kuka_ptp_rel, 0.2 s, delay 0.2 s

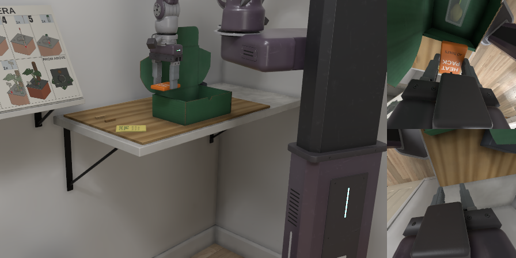R joints -17 30 29 89 0 33 -95, 452 -71 185, 0 0 -100, 93 38 0, 39. L joints 20 27 28 120 -7 5 -74, 324 289 139, 0 1 -100, -87 -49 0, 55. Torso joints 853. Base. Camera -1020 825 434, 86 -41 -29, -42 -91 3

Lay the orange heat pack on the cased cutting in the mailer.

R: PTP_REL {A1 -0.03, A2 -0.06, A3 0.02, A4 0.07, A5 -0.02, A6 -0.04, A7 0.04}
L: PTP_REL {A1 -8.25, A2 2.88, A3 -0.68, A4 -5.18, A5 0.97, A6 2.95, A7 5.63}
L: GRIP(51.8)
